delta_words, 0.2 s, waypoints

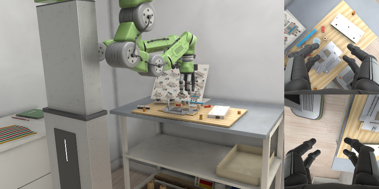R 224 283 1396, 0 100 0, 39 0 92, 73, tips 18 -49 147, 18 41 147, -18 41 147, -18 -41 147. L 283 273 1644, 40 91 7, 17 0 -99, 73, tips 18 49 147, 18 -41 147, -18 -41 147, -18 41 147. Base. Camera 485, -1 21 98, 100 5 0

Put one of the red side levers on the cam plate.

R right 0 close 18t500509500i500488500m500488500r500512500 L right 0 close 18t500491500i500512500m500512500r500488500
